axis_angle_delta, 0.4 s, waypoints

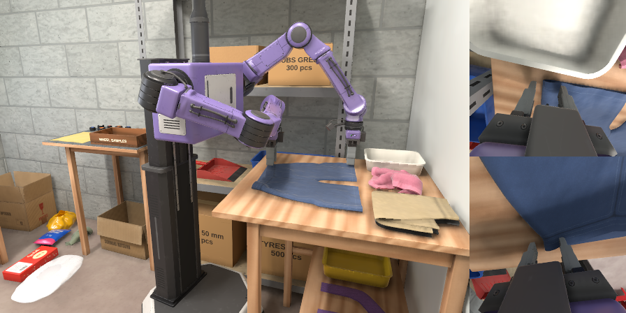R 237 189 28, 0 0 -100, 21 -98 0, 46. L 512 331 28, 0 0 -100, 21 -98 0, 46. Base. Camera 701 -942 393, -47 84 -28, 88 48 -1

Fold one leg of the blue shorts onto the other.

right position: 0.0 0.0 -1.5; rotation: 0.92 -0.40 0.02 0.1
left position: 0.0 0.0 -1.4
base: 0.0 0.0 0.0
